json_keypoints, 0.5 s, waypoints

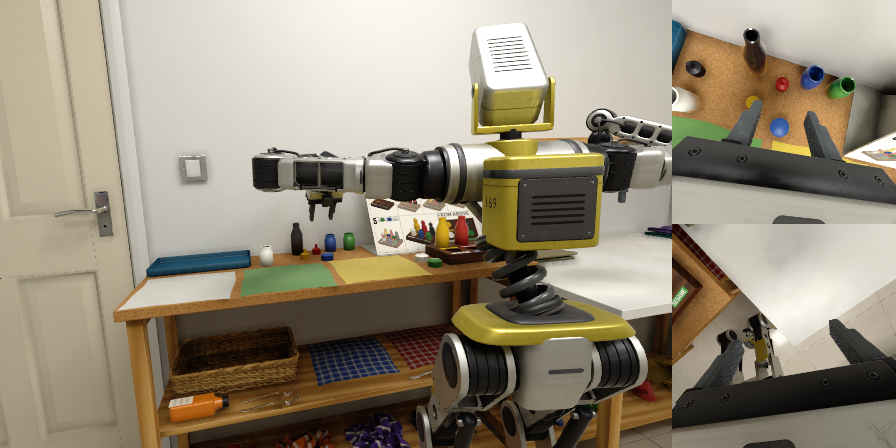R 260 -360 192, 0 0 -100, -26 -97 0, 110. L 498 403 147, 55 14 -82, 26 -97 1, 55. Base. Camera -730 395 301, 99 -3 -15, -4 -100 -4
{"right": {"points": [259.2, -360.1, 312.5, 276.2, -297.0, 192.6, 242.9, -422.7, 192.3]}, "left": {"points": [431.2, 386.0, 245.8, 507.4, 367.2, 147.6, 487.8, 439.4, 147.1]}, "base": [0.0, 0.0, 0.000]}

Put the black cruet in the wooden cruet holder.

{"right": {"points": [259.4, -360.1, 312.3, 276.3, -297.1, 192.5, 243.0, -422.8, 192.2]}, "left": {"points": [480.1, 461.0, 214.2, 556.6, 443.5, 116.1, 535.8, 515.3, 115.5]}}
